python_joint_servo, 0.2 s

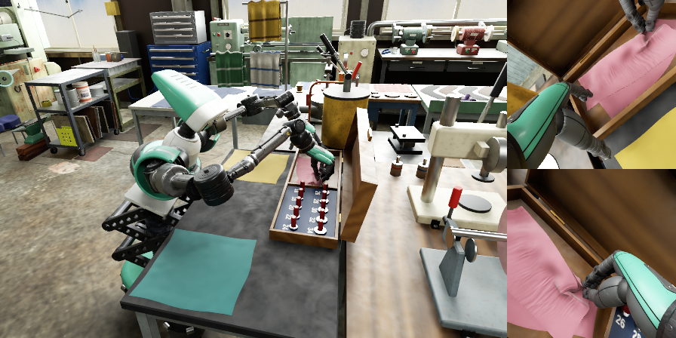R joints 132 37 -85 88 75 -79 47, 691 -110 33, 0 0 -100, 100 9 0, 0, tips 14 37 125, 23 49 125, 7 52 126, -10 42 56, -22 42 51. L joints 132 43 -81 100 82 -83 44, 623 105 38, -6 0 -100, -97 25 6, 96, tips 15 9 124, 24 -102 125, 6 -103 126, -10 -40 66, -21 -39 59. Torso joints 40. Base. Camera 633 -1125 606, -16 87 -47, 99 16 -3
right.servo_j([2.306, 0.639, -1.479, 1.531, 1.316, -1.381, 0.821])
right.gripper.move(0.000)
right.move_thumb(0.014, 0.037, 0.125)
right.move_index(0.023, 0.049, 0.125)
right.move_middle(0.007, 0.052, 0.126)
right.move_ring(-0.010, 0.042, 0.056)
right.move_little(-0.022, 0.042, 0.051)
left.servo_j([2.304, 0.756, -1.407, 1.751, 1.428, -1.445, 0.770])
left.gripper.move(0.096)
left.move_thumb(0.015, 0.009, 0.124)
left.move_index(0.024, -0.102, 0.125)
left.move_middle(0.006, -0.103, 0.126)
left.move_ring(-0.010, -0.040, 0.066)
left.move_little(-0.021, -0.039, 0.059)
torso.move(0.040)
base.move(0.000, 0.000, 0.000)

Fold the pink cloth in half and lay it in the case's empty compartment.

right.move_thumb(0.021, 0.081, 0.100)
right.move_index(0.018, 0.030, 0.115)
right.move_middle(0.004, 0.029, 0.113)
right.move_ring(-0.011, 0.043, 0.056)
right.move_little(-0.021, 0.042, 0.051)
left.servo_j([2.299, 0.759, -1.408, 1.757, 1.424, -1.441, 0.773])
left.move_thumb(0.015, 0.008, 0.124)
left.move_index(0.024, -0.103, 0.126)
left.move_middle(0.006, -0.102, 0.125)
left.move_ring(-0.010, -0.040, 0.065)
left.move_little(-0.021, -0.039, 0.060)
